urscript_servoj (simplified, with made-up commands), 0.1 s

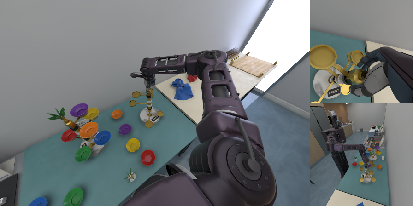R joints 98 55 -112 91 70 -69 80, 547 -302 311, -18 14 -97, 77 -59 -22, 41, tips 13 12 105, 20 66 105, 5 66 105, -8 34 54, -18 33 49. Torso joints 783. Base. Head -36 49. Camera 115 -48 760, 53 -38 -76, -58 -81 0
servoj([1.7173, 0.9513, -1.9533, 1.5892, 1.2210, -1.2048, 1.4015])
rq_move(126)
set_thumb([0.013, 0.012, 0.105])
set_index([0.020, 0.066, 0.105])
set_middle([0.005, 0.066, 0.105])
set_ring([-0.008, 0.034, 0.054])
set_little([-0.018, 0.033, 0.049])
set_torso([0.783])
set_base([0.000, 0.000, 0.0000])
set_head([-0.6197, 0.8601])

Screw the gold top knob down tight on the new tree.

servoj([1.7189, 1.0081, -1.9458, 1.5794, 1.3253, -1.0224, 0.8585])
set_ring([-0.008, 0.034, 0.055])
set_little([-0.018, 0.033, 0.050])
set_torso([0.781])
set_base([0.000, 0.000, -0.0003])
set_head([-0.6185, 0.8601])
